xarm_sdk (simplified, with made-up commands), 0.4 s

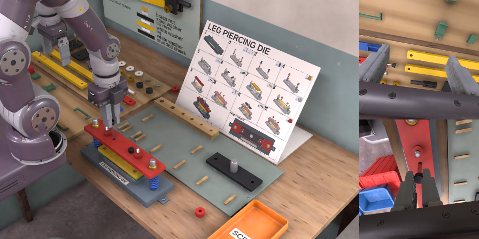R 275 -186 160, -1 0 -100, 100 -1 -1, 15. L 370 217 157, 1 0 -100, 0 100 0, 94. Base. Camera -305 -1026 934, 56 56 -61, 70 -71 0
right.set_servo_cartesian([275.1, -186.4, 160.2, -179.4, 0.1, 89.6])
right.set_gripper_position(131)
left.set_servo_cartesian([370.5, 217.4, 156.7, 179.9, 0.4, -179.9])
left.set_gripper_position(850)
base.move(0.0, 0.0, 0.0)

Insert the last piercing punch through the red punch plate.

right.set_servo_cartesian([275.4, -186.6, 142.7, -179.5, 0.1, 89.5])
right.set_gripper_position(4)
left.set_servo_cartesian([370.5, 217.4, 156.6, 179.8, 0.4, -179.9])
